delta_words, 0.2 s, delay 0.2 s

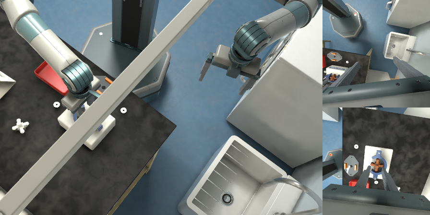R -125 1119 445, 0 100 1, -60 1 -80, 42. L 324 947 491, 0 100 0, 95 0 -31, 128. Camera 1282, 12 92 38, 99 -13 0

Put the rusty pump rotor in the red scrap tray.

R left 1 down 3 near 2 tipnear 1 L right 0
